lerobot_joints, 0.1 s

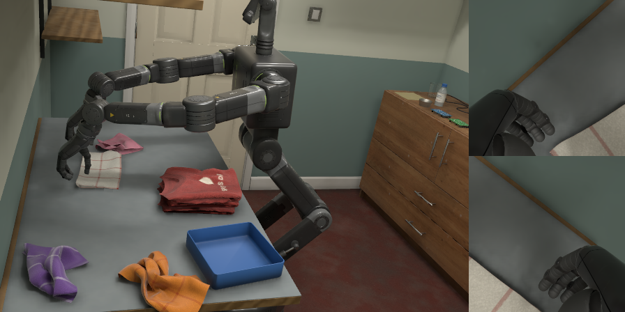R joints 84 -8 -81 33 63 -67 42, 645 53 52, -23 4 -97, 97 5 -23, 34, tips 15 22 124, 21 71 126, 4 71 126, -13 72 122, -28 74 109. L joints 88 34 -94 54 85 -59 19, 653 279 51, -24 -3 -97, -97 7 23, 35, tips 15 -22 124, 21 -71 126, 4 -72 126, -12 -72 122, -28 -74 110. Torso joints 275. Base. Camera 586 1742 784, -26 -88 -40, -96 23 13
{"right_j1.pos": 83.8, "right_j2.pos": -7.8, "right_j3.pos": -81.4, "right_j4.pos": 33.1, "right_j5.pos": 63.4, "right_j6.pos": -67.2, "right_j7.pos": 41.6, "right_grip.pos": 36, "right_thumb_x.pos": 14.9, "right_thumb_y.pos": 22.0, "right_thumb_z.pos": 124.4, "right_index_x.pos": 21.4, "right_index_y.pos": 71.5, "right_index_z.pos": 125.7, "right_middle_x.pos": 4.4, "right_middle_y.pos": 71.1, "right_middle_z.pos": 125.6, "right_ring_x.pos": -12.7, "right_ring_y.pos": 71.9, "right_ring_z.pos": 121.6, "right_little_x.pos": -27.6, "right_little_y.pos": 73.7, "right_little_z.pos": 109.4, "left_j1.pos": 88.2, "left_j2.pos": 34.1, "left_j3.pos": -93.8, "left_j4.pos": 54.3, "left_j5.pos": 85.3, "left_j6.pos": -59.0, "left_j7.pos": 19.0, "left_grip.pos": 36, "left_thumb_x.pos": 15.3, "left_thumb_y.pos": -22.0, "left_thumb_z.pos": 124.4, "left_index_x.pos": 20.9, "left_index_y.pos": -71.5, "left_index_z.pos": 125.6, "left_middle_x.pos": 3.9, "left_middle_y.pos": -71.8, "left_middle_z.pos": 125.7, "left_ring_x.pos": -12.4, "left_ring_y.pos": -71.8, "left_ring_z.pos": 121.5, "left_little_x.pos": -27.9, "left_little_y.pos": -73.9, "left_little_z.pos": 109.5, "t1.pos": 274.6, "forward.pos": 0.0, "left.pos": 0.0, "turn_left.pos": 0.0}

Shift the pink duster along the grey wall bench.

{"right_j1.pos": 84.1, "right_j2.pos": -4.6, "right_j3.pos": -81.8, "right_j4.pos": 39.5, "right_j5.pos": 63.9, "right_j6.pos": -66.0, "right_j7.pos": 39.6, "right_grip.pos": 36, "right_thumb_x.pos": 15.2, "right_thumb_y.pos": 22.6, "right_thumb_z.pos": 124.6, "right_index_x.pos": 21.4, "right_index_y.pos": 71.6, "right_index_z.pos": 125.8, "right_middle_x.pos": 4.4, "right_middle_y.pos": 71.1, "right_middle_z.pos": 125.6, "right_ring_x.pos": -12.7, "right_ring_y.pos": 72.0, "right_ring_z.pos": 121.6, "right_little_x.pos": -28.0, "right_little_y.pos": 73.5, "right_little_z.pos": 108.9, "left_j1.pos": 89.4, "left_j2.pos": 36.7, "left_j3.pos": -93.7, "left_j4.pos": 58.6, "left_j5.pos": 84.2, "left_j6.pos": -58.5, "left_j7.pos": 20.2, "left_grip.pos": 36, "left_thumb_x.pos": 15.4, "left_thumb_y.pos": -21.5, "left_thumb_z.pos": 124.0, "left_index_x.pos": 20.9, "left_index_y.pos": -71.4, "left_index_z.pos": 125.6, "left_middle_x.pos": 3.8, "left_middle_y.pos": -72.4, "left_middle_z.pos": 125.1, "left_ring_x.pos": -12.4, "left_ring_y.pos": -72.4, "left_ring_z.pos": 121.1, "left_little_x.pos": -27.8, "left_little_y.pos": -73.9, "left_little_z.pos": 109.5, "t1.pos": 274.6, "forward.pos": 0.0, "left.pos": 0.2, "turn_left.pos": 0.0}
